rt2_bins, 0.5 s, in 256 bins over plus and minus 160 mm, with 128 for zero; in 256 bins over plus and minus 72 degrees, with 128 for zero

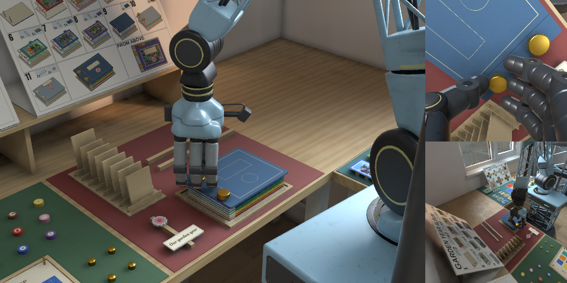R 491 113 71, 0 0 -100, -73 69 0, 20, tips 0 -20 175, 30 17 177, 0 23 179, -30 18 177. Camera -335 735 747, 68 -54 -50, -62 -78 0

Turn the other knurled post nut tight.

0 127 128 128 128 128 52 246 128 128 128 128 128 128 128 127 128 128 128 128
